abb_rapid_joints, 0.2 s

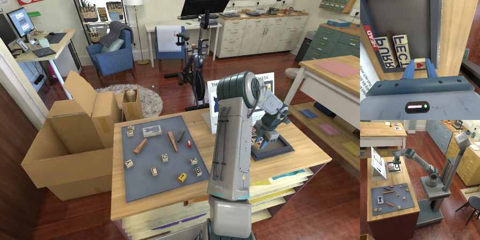R joints 22 51 -41 91 39 53 14, 429 -424 53, -1 1 -100, -100 1 1, 29. Torso joints 561. Base. Camera 4 126 720, 72 -21 -67, -29 -96 0
MoveAbsJ [22.2,51.3,-40.7,91.4,39.3,53.0,13.8], vmax, fine, tool0;
g_MoveTo 29.1;
Set_torso [560.9];
Set_base [0.0,0.0,0.0];

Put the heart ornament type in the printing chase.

MoveAbsJ [22.6,52.5,-39.7,91.7,40.2,51.4,13.3], vmax, fine, tool0;
g_MoveTo 0.4;
